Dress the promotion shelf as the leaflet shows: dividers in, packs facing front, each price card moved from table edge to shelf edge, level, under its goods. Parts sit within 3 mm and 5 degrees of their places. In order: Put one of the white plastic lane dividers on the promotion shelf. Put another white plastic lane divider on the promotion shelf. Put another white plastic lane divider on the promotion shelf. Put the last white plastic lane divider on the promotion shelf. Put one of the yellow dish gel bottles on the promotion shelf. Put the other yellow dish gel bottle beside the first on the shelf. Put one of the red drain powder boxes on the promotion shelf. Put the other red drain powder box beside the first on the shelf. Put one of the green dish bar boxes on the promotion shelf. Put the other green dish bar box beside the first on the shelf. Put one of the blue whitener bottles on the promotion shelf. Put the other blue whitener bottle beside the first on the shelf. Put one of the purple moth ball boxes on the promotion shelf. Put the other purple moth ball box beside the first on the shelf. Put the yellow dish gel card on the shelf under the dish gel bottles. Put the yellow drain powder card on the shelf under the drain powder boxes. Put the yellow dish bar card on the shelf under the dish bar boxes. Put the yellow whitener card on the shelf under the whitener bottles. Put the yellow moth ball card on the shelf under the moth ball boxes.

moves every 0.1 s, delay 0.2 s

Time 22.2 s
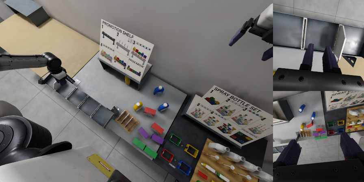C569 R591574316499600500583500444094e601541236 L375672330480594473417499556024e355570294 E534569

L551503474499502500500
L550503475
L550503475500502499500
L550503474
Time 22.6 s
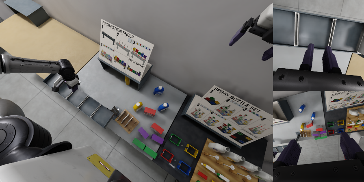C569 R591574316499600500583500444094e601541236 L397673319480594473419499559024e358571298 E534569

L550502474499502500500
L550502475e530514529
L550503476500502500500e534515530
L550503475e538515530
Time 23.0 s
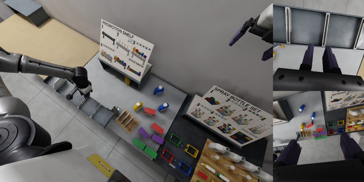C569 R591574316499600500583500444094e601541236 L415674310479594473420500560024e366576308 E534569

L550504474500502499500e541518528
L550504475e546520526
L549506475499502500500e550522524
L549507475499502500500e553524520
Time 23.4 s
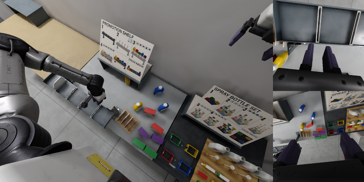C569 R591574316499600500583500444094e601541236 L440676298479594474422500563024e382583320 E534569

L549510475500502500500e555525516
L548513475e556527511
L548517476500502499500e556528505
L546522477e555528500
